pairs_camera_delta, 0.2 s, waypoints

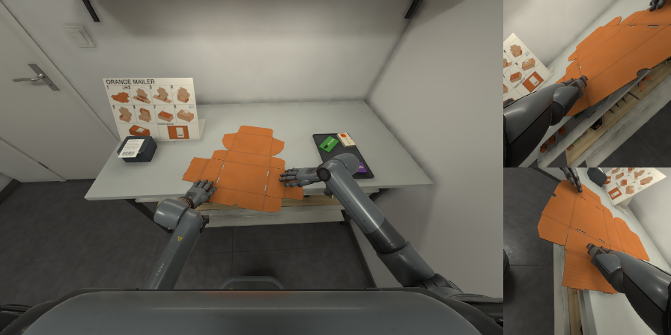R 216 94 712, 11 66 74, -80 -38 46, 28, tips 58 103 74, 33 143 97, 6 153 101, -22 144 97. L -197 155 687, 0 57 82, -9 82 -57, 28, tips 58 -103 74, 33 -143 96, 6 -151 103, -22 -144 97. Base. Head 0 52. Camera 1445, 0 -62 -79

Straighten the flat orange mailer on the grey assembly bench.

R: position x=-2 y=-4 z=-4 rotation rx=-2.1 ry=+1.2 rz=-1.5 grip=-18 index index_x=+0 index_y=+0 index_z=+0 middle middle_x=+0 middle_y=-15 middle_z=+14 ring ring_x=+0 ring_y=+0 ring_z=+0 | L: position x=-8 y=-10 z=-7 rotation rx=-2.5 ry=+1.7 rz=+3.8 grip=-5 thumb thumb_x=+1 thumb_y=+0 thumb_z=+0 index index_x=+0 index_y=+0 index_z=+0 middle middle_x=+0 middle_y=+10 middle_z=+9 ring ring_x=+0 ring_y=+0 ring_z=-1 | base forward=+0 left=+0 turn_left=+0.0 | head pan=+0.0 tilt=-0.1
